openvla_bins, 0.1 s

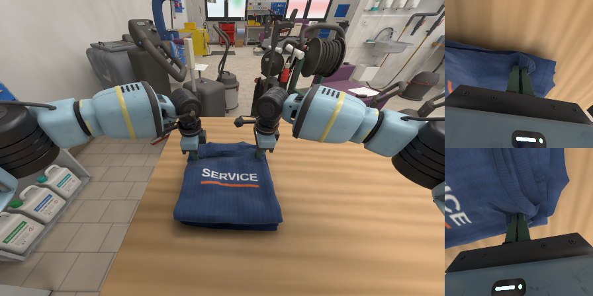R 133 24 549, 0 68 73, 1 -73 68, 2. L -97 29 543, 0 68 73, 1 -73 68, 4. Base. Head 0 42. Camera 436, 0 -74 -67

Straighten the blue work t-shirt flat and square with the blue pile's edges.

128 129 129 122 128 128 7 128 129 129 123 128 128 9 128 128 128 128 128
